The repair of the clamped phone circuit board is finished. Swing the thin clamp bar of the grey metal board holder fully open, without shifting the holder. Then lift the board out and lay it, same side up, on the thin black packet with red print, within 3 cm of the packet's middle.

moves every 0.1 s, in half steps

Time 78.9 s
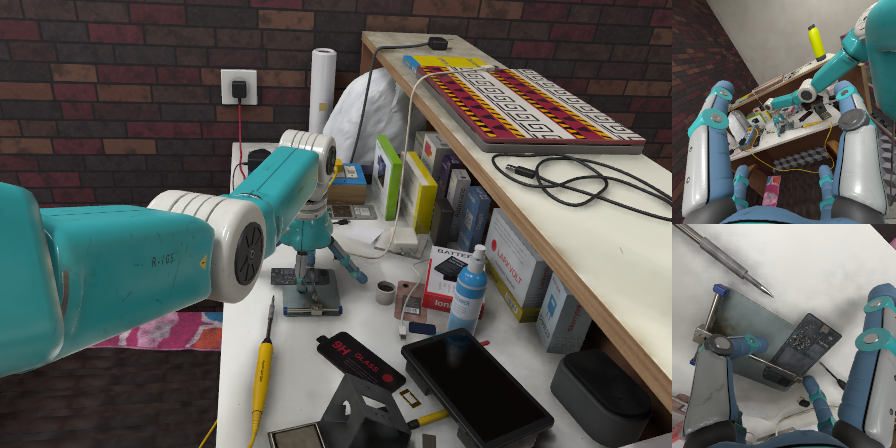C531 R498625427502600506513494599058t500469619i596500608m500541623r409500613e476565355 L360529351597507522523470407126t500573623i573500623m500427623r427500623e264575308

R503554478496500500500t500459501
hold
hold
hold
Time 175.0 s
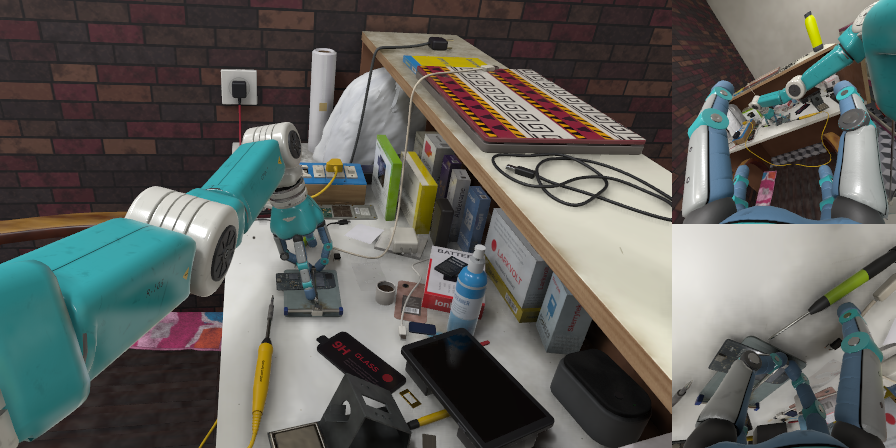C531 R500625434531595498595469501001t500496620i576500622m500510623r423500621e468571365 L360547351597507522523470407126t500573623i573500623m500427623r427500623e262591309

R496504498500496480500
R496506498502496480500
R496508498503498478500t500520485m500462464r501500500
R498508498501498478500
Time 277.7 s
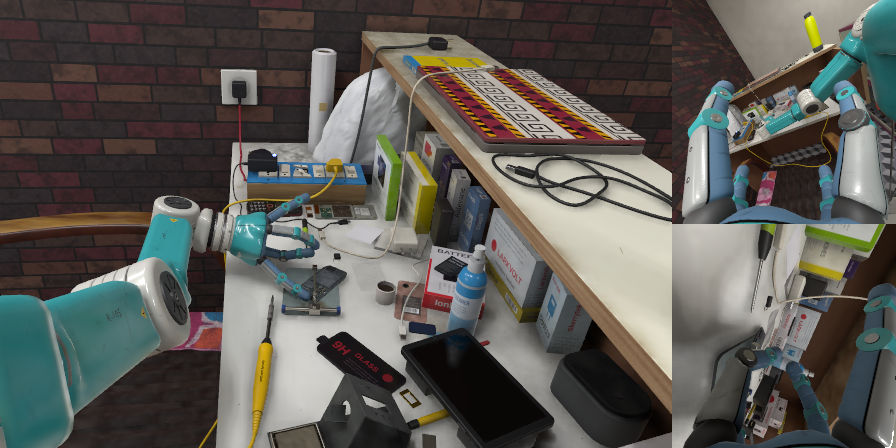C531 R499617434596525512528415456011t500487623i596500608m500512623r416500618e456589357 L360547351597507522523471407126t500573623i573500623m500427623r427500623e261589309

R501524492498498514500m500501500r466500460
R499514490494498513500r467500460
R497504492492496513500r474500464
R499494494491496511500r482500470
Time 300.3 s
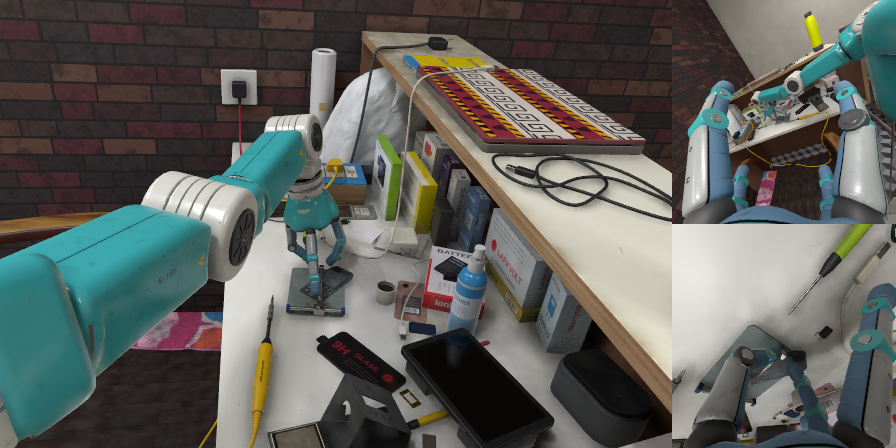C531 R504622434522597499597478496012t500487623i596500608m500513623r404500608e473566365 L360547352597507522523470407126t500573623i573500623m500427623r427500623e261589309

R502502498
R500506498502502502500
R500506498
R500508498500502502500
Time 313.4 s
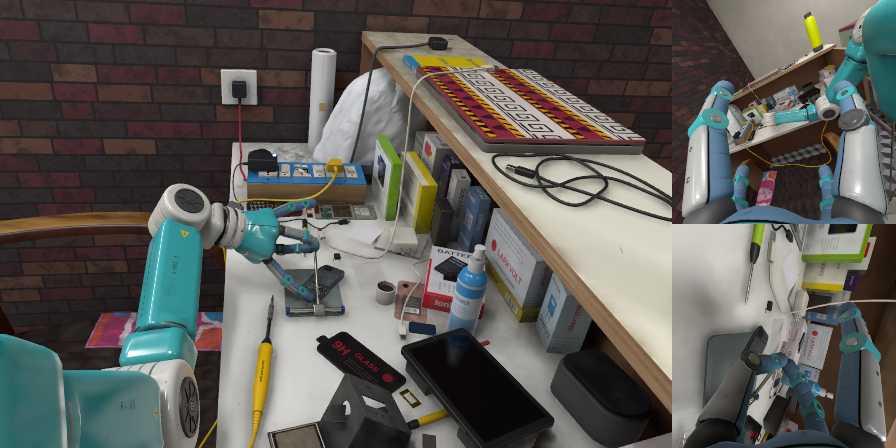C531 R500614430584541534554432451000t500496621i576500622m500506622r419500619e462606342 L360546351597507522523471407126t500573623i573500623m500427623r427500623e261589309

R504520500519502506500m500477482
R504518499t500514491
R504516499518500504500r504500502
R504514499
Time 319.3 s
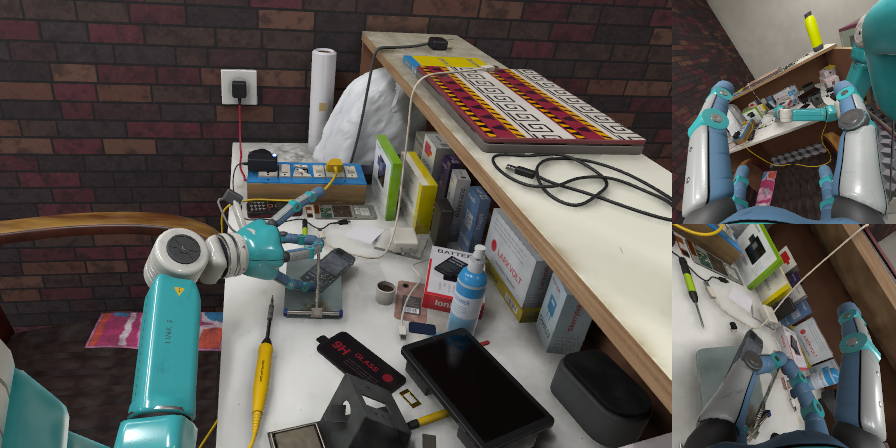C531 R502605421580517557559484421000t500495622i576500622m500506622r427500623e465619322 L360547352597507522523470407126t500573623i573500623m500427623r427500623e261589309

R500496496504500500500t500510494m500484490
R500496496504500500500m500485490
R500496496
R500496496502500500500t500509494m500485491
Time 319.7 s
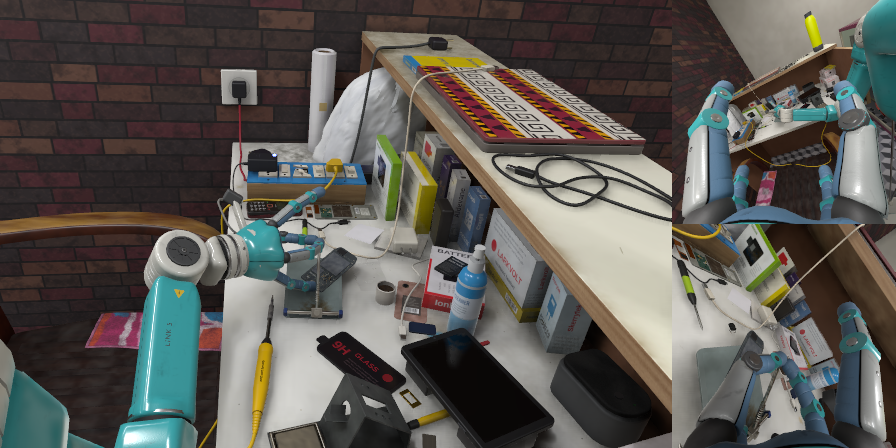C531 R502605421580516557559485421000t500495622i576500622m500506622r427500623e465619322 L360547352597507522523470407126t500573623i573500623m500427623r427500623e261589309

hold
Rm500486491
hold
hold
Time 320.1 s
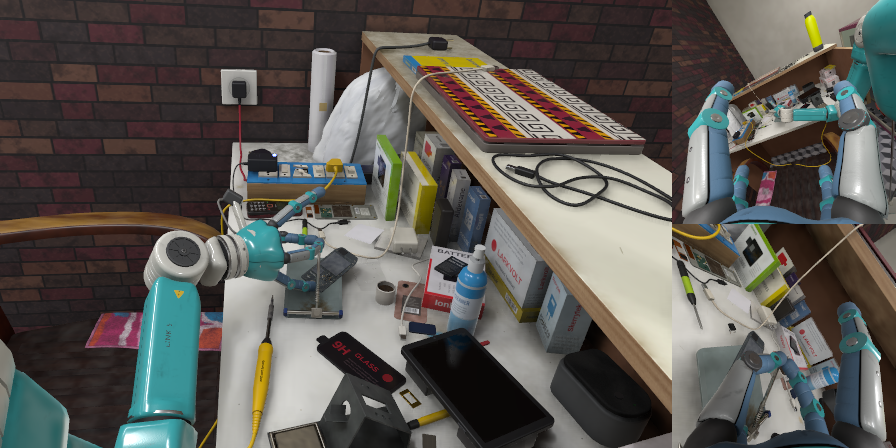C531 R502605421580516557559486421000t500495622i576500622m500506622r427500623e465619321 L360547352597507522523470407126t500573623i573500623m500427623r427500623e261589309

hold
R500498498502500500500
R500498498504500500500
R500498498506500501500
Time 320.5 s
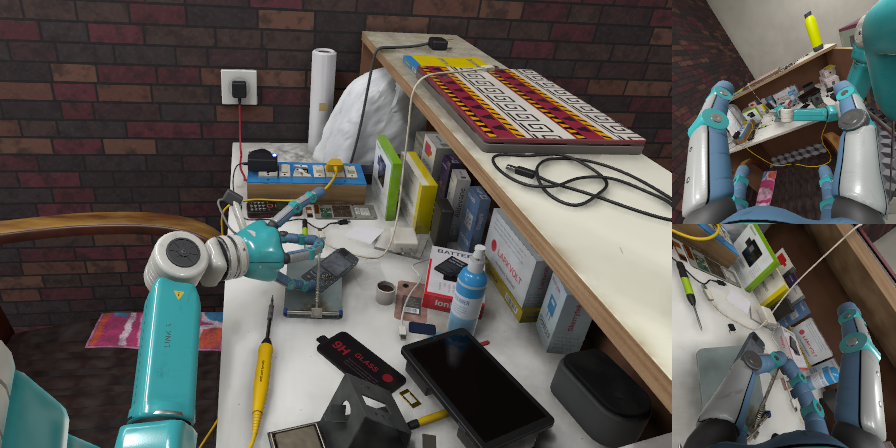C531 R502605421580515558559487421000t500494622i576500622m500506622r427500623e465619321 L360547352597507522523470407126t500573623i573500623m500427623r427500623e261589309

R500498500506500501500
R500500500506500501500
R500500500506500501500
R500498498506500501500
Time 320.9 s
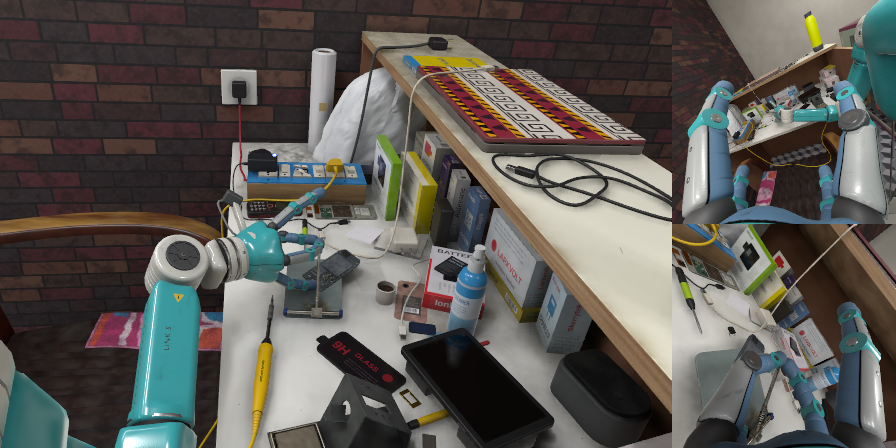C531 R502605421580513558559490420000t500494622i576500622m500506622r427500623e465620321 L360547352597507522523470407126t500573623i573500623m500427623r427500623e261589309

R500498498
R500498498504500500500
hold
hold
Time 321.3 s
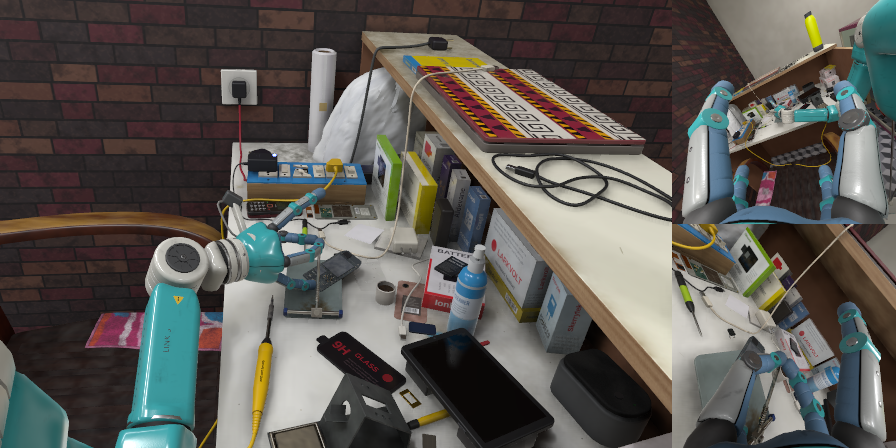C531 R502605421580512559560492420000t500494622i576500622m500506622r427500623e465620320 L360547352597507522523470407126t500573623i573500623m500427623r427500623e261589309

hold
hold
Rt500509495m500488493
Rt500508495m500489493
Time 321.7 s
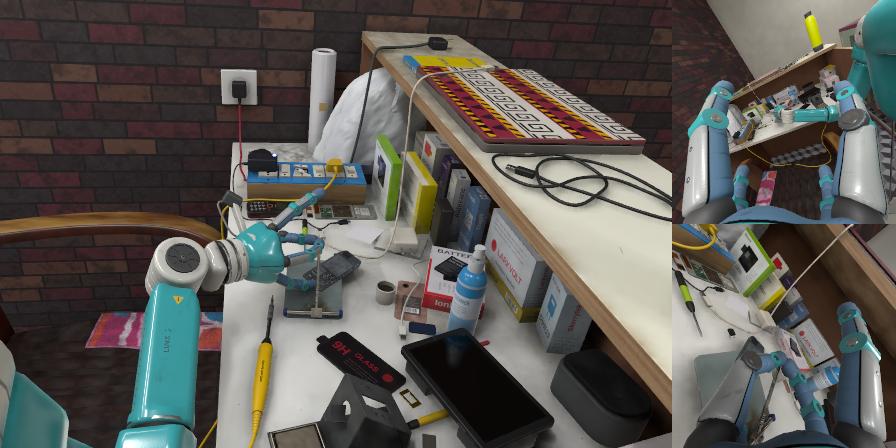C531 R502605421580512559560492420000t500494622i576500622m500506622r427500623e465620320 L360547352597507522523470407126t500573623i573500623m500427623r427500623e261589309

Rt500507496m500490494
Rm500491494
Rm500491495
hold
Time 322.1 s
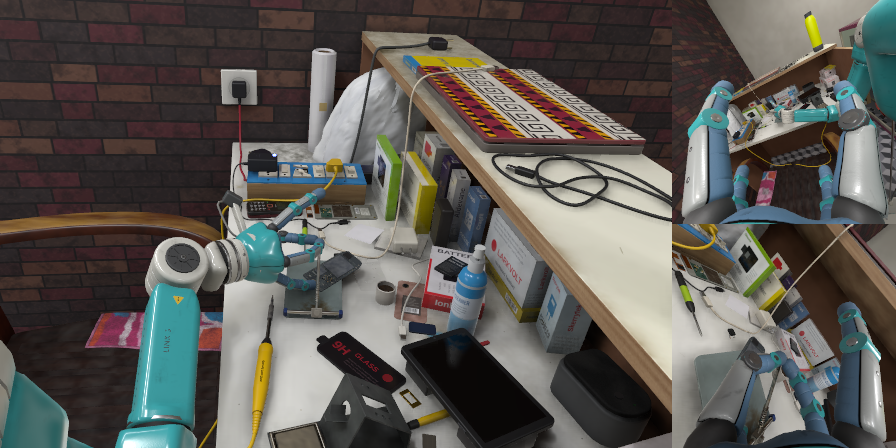C531 R502605421580512559560492420000t500494622i576500622m500506622r427500623e465620320 L360547352597507522523470407126t500573623i573500623m500427623r427500623e261589309

Rm500492495
Rt500506496
hold
hold
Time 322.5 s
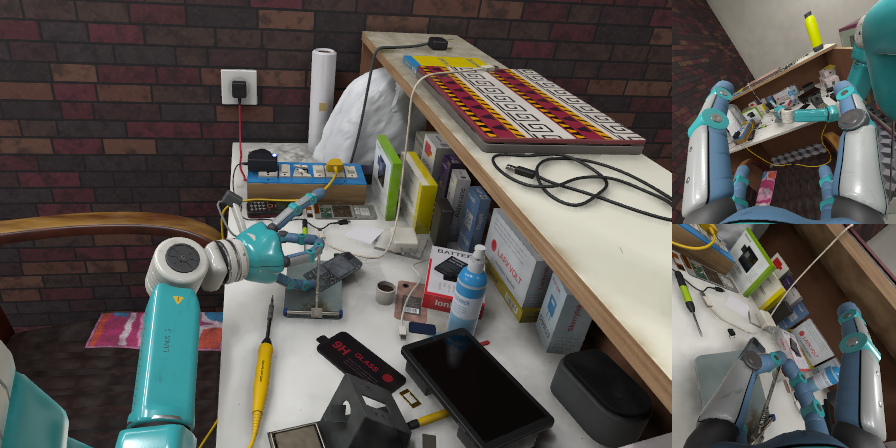C531 R502605421580512559560492420000t500494622i576500622m500506622r427500623e465620320 L360547352597507522523470407126t500573623i573500623m500427623r427500623e261589309

R502498498t500503499m500496498r499500500
Rt500501500m500500501r501500500
R502498498t500501500m500501500r501500500
R502496498t500501500r499500500
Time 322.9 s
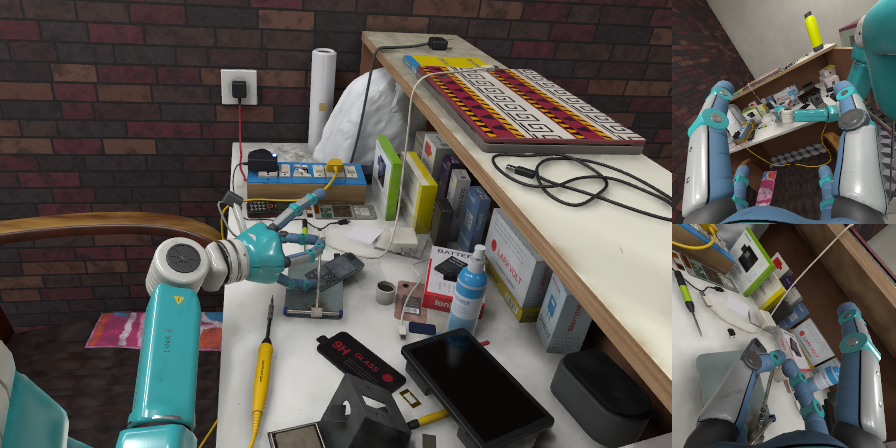C531 R502605421580512559560492420000t500494622i576500622m500507623r428500623e465620320 L360547352597507522523470407126t500573623i573500623m500427623r427500623e261589309

R502496498i505500498r494500497
R502496498t500498500i511500494m500501500r488500494
R502496498t500498500i511500493r488500494
R502496498t500498501i508500494r488500493
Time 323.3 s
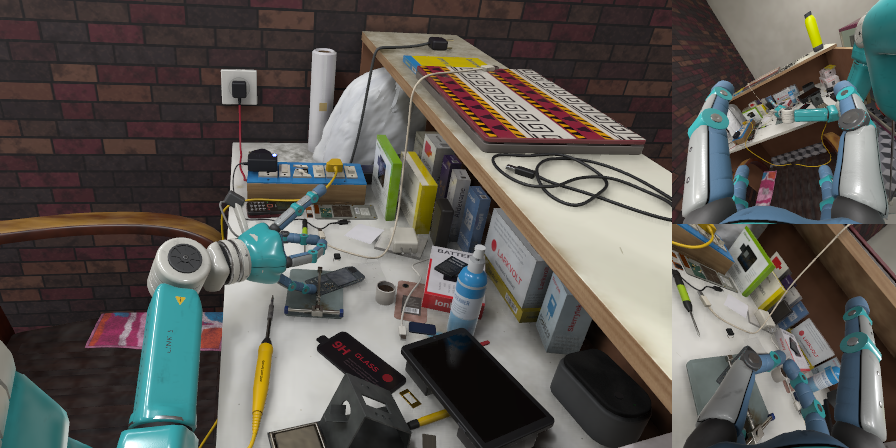C531 R502605421580512559560492420001t500493622i584500618m500508623r418500619e465620320 L360547352597507522523470407126t500573623i573500623m500427623r427500623e261589309

Ri510500492r489500493
Ri509500493r494500496
Rr493500495
Rr491500493
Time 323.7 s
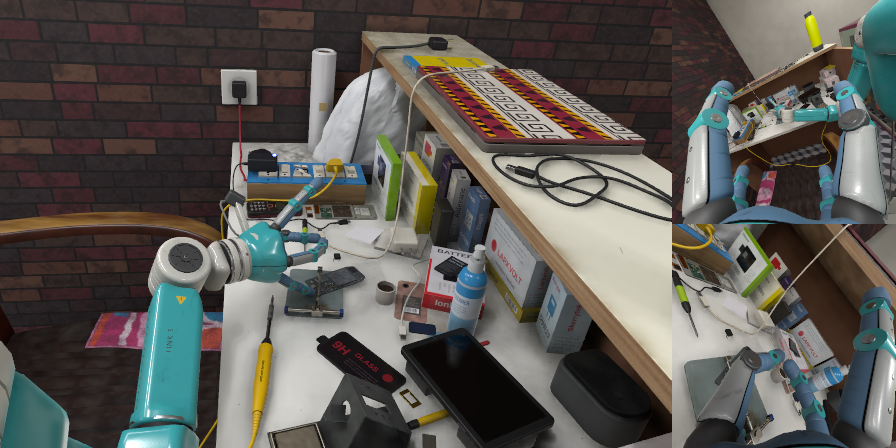C531 R503605421580511559560492420002t500492623i594500610m500508623r414500617e466620320 L360547351597507522523470407126t500573623i573500623m500427623r427500623e261589309

Rr490500492
hold
Rr488500490
Rr487500489
R498500498r485500487
R496496498r484500486
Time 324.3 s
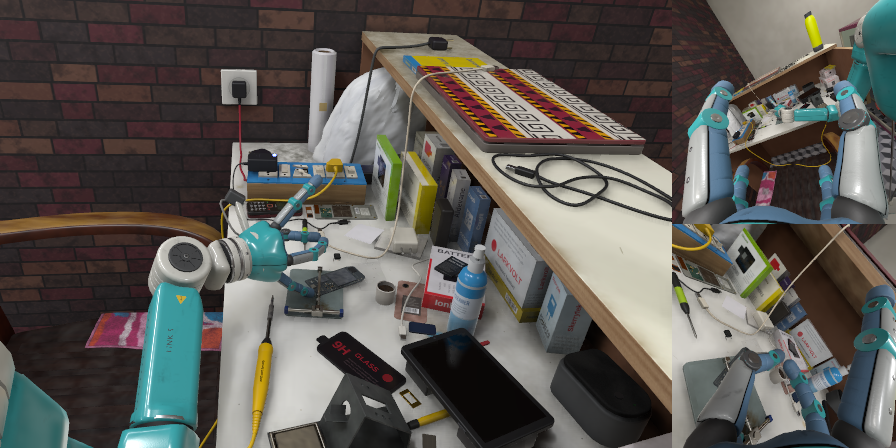C531 R503604421580511559559492420002t500492623i595500609m500508623r411500614e466620320 L360547351597507522523470407126t500573623i573500623m500427623r427500623e261589309

R494490497r484500485
R494486497r485500485
R494486499r487500486
R496488500r489500487
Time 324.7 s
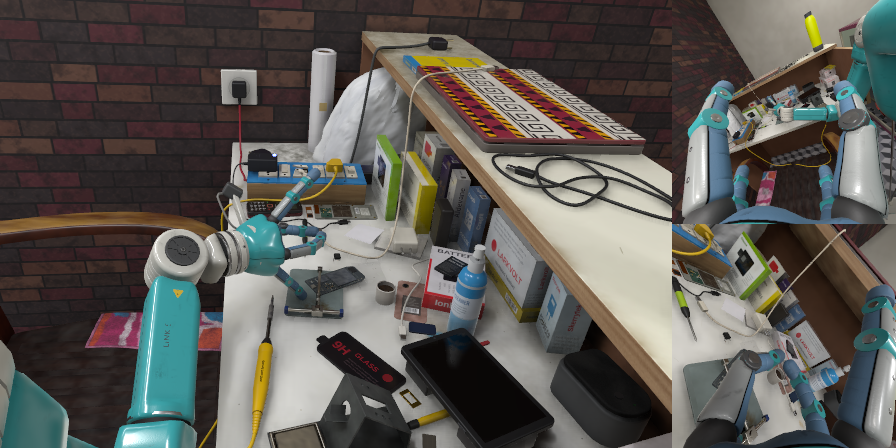C531 R502601421580512559560492420002t500492623i595500609m500508623r400500604e465619321 L360547351597507522523470407126t500573623i573500623m500427623r427500623e261589309

R496488498
R498492498r494500492
Rr499500498
Rr505500506
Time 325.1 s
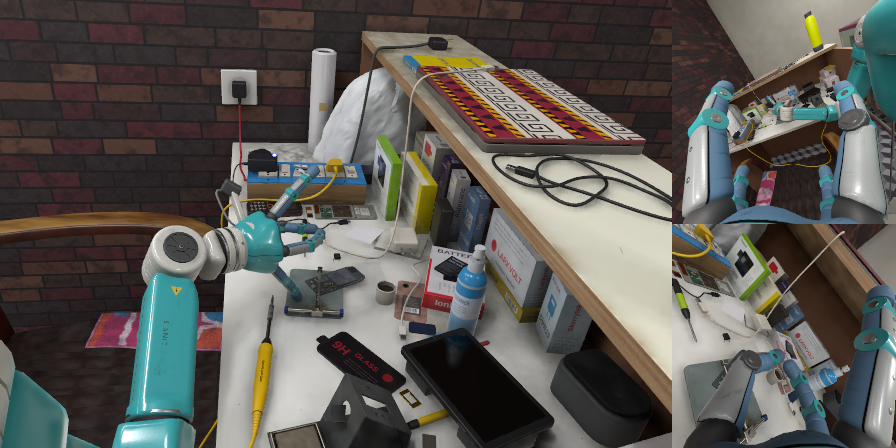C531 R501601420580512559560492420002t500492623i595500609m500508623r396500601e465619321 L360547352597507522523470407126t500573623i573500623m500427623r427500623e261589309

Rr506500507
Ri501500499r505500506
Rr504500504
hold
hold
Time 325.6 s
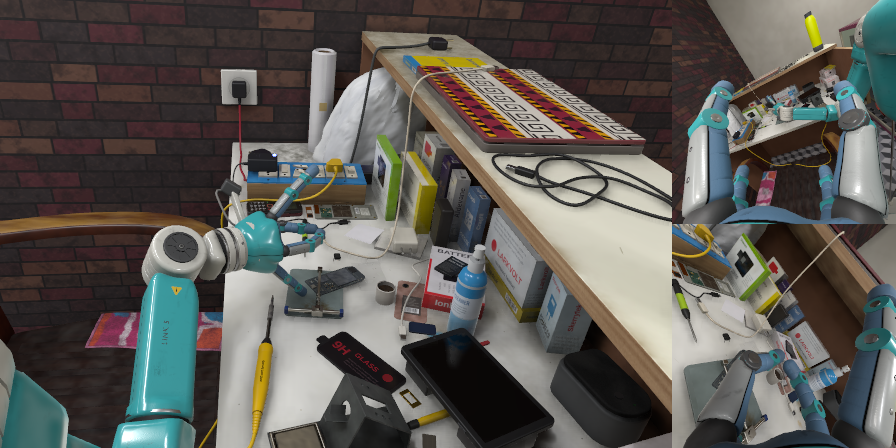C531 R501600420580512559560492420002t500492623i596500609m500508623r403500608e465619321 L360547352597507522523470407126t500573623i573500623m500427623r427500623e261589309

R501496506486498500500t500495500m500505501
R500496514470494500500e509486523
R502496518466494502500e512482530
R502498518466494502500m500502500
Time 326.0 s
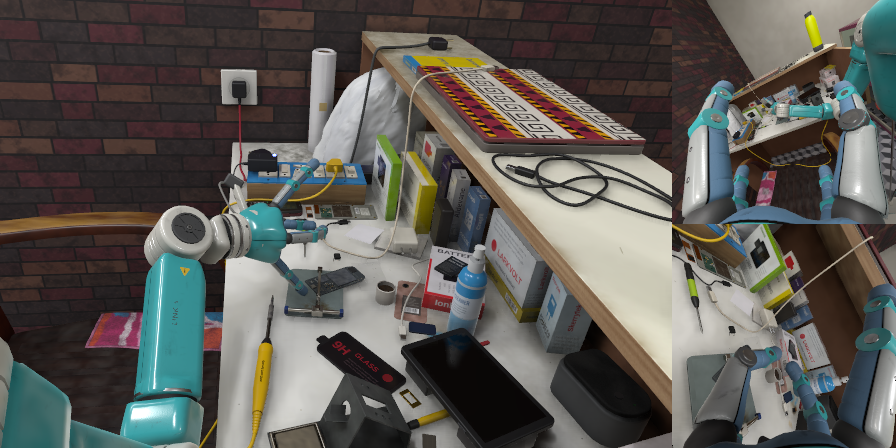C531 R501601424578524558563477426011t500487623i596500608m500512624r404500608e466617326 L360547352597507522523470407126t500573623i573500623m500427623r427500623e261589309

R502498518466494500500
R502498518466494502500
R502502514465492506500
R503508510467492508500
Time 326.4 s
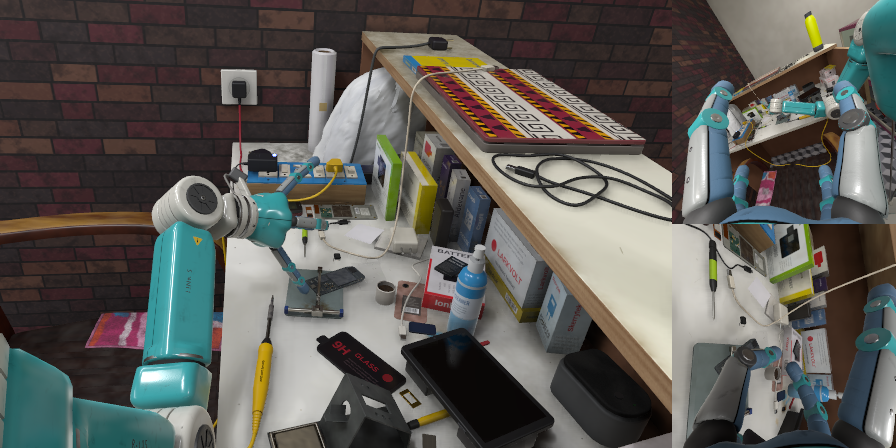C531 R502602427574541554567460438012t500487623i596500608m500512623r404500608e467612333 L360547352597507522523470407126t500573623i573500623m500427623r427500623e261589309

R505512509467492508500
R505514509467492510500
R503514510467492510500
R503514510467492510500
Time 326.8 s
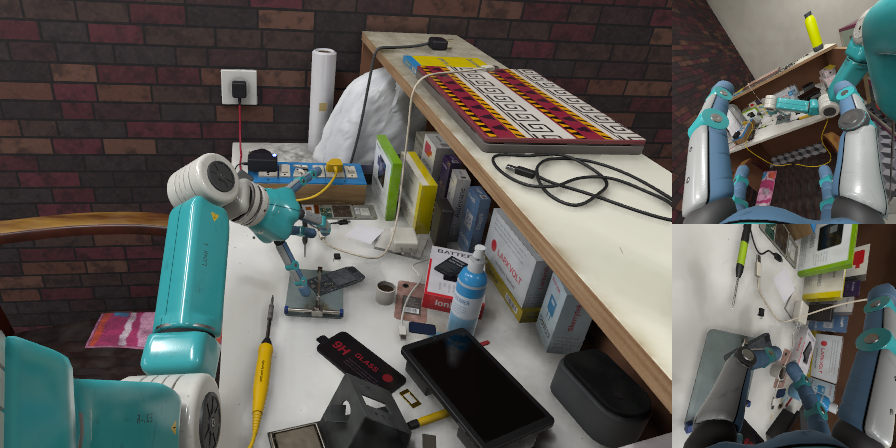C531 R502606430567558545574451454012t500487623i596500608m500513623r404500608e467608339 L360547352597507522523470407126t500573623i573500623m500427623r427500623e261589309

R505514511467492510500
R505514509467492510500
R503514506470492512500
R503512504476494515500
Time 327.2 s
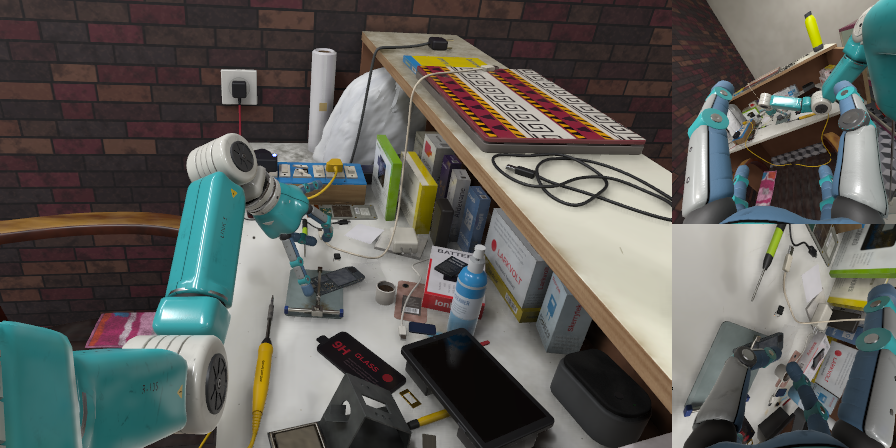C531 R503610432559573534580448471012t500487623i596500608m500513623r404500608e468601346 L360547352597507522523470407126t500573623i573500623m500427623r427500623e261589309

R504512502478496517500
R506514503476496517500
R505516505476496517500
R505516505476496517500
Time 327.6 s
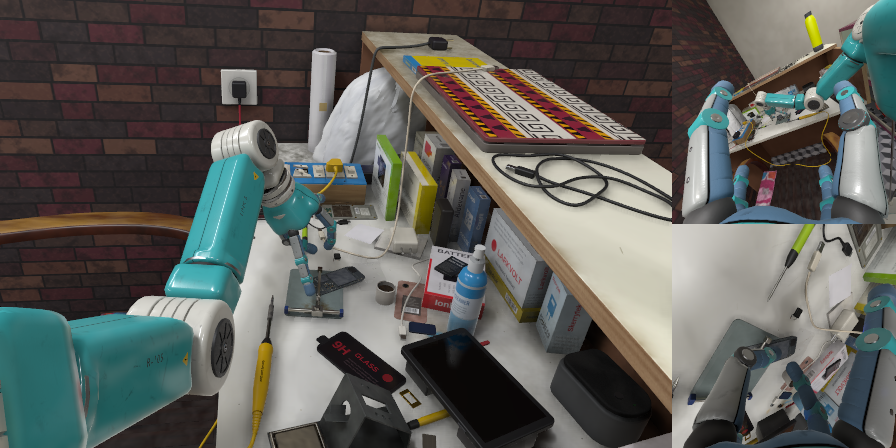C531 R503614432548585521587455482012t500487623i596500608m500513623r404500608e469594352 L360547352597507522523470407126t500573623i573500623m500427623r427500623e261589309

R504514502475496519500
R506514503477496519500
R504516502481498522500
R506516501483500524500
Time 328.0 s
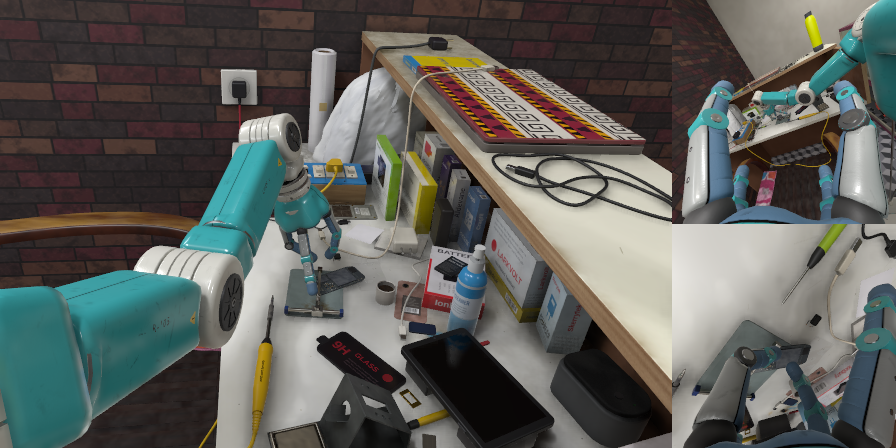C531 R503619433534594507594467491012t500487623i596500608m500513623r404500608e470583359 L360547352597507522523470407126t500573623i573500623m500427623r427500623e261589309

R506516501485500524500
R506516501487502523500
R502510498492502515500
hold
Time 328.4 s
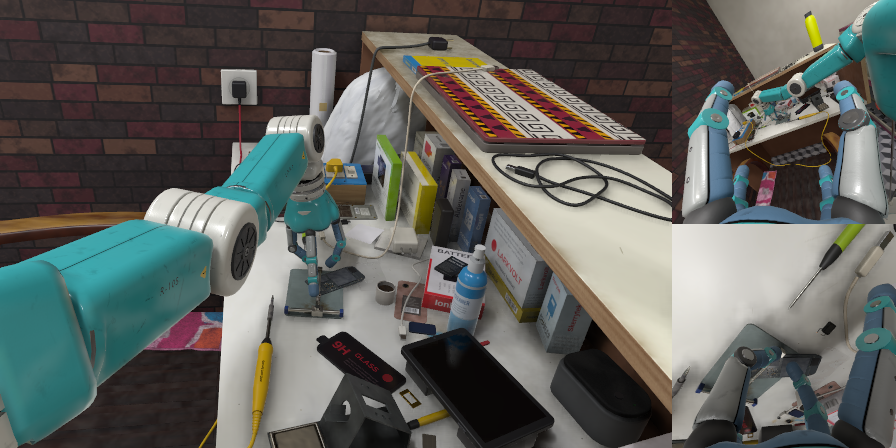C531 R504622433521598499598479492012t500487623i596500608m500513623r404500608e473570364 L360547352597507522523470407126t500573623i573500623m500427623r427500623e261589309

hold
hold
hold
R496498500500498500500
R494498499
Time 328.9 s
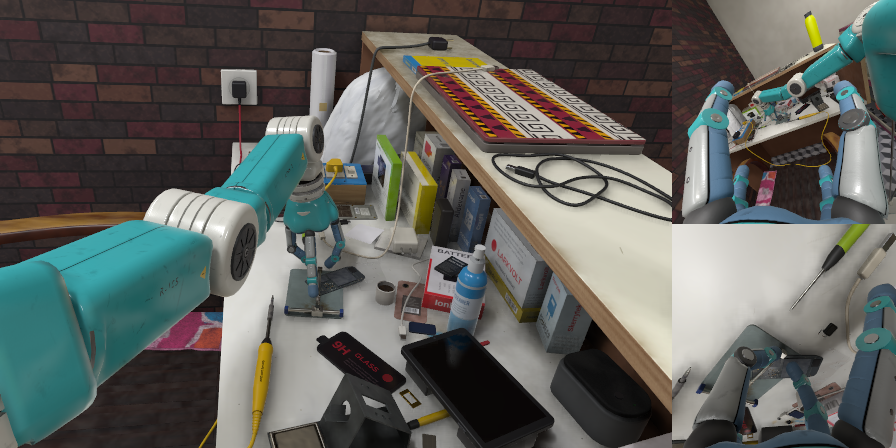C531 R503622433521598499598479493012t500487623i596500608m500513623r404500608e473570364 L360547352597507522523470407126t500573623i573500623m500427623r427500623e261589309

R496502500
R498506498
R500506498
R500506498
